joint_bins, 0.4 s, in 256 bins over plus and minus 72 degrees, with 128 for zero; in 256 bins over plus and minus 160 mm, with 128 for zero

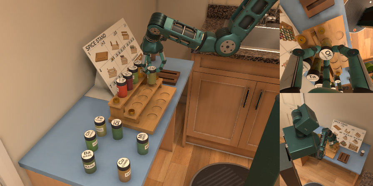R joints -53 21 91 -36 -92 -123, 397 310 150, 0 -1 -100, -98 21 0, 36, tips 0 -26 153, 23 13 152, -23 13 153. Torso joints 829. Base. Camera -411 803 680, 72 -38 -57, -49 -87 -3

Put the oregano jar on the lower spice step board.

128 127 126 129 131 131 37 128 128 128 128 128 128 128 128 128 128 128 128 128
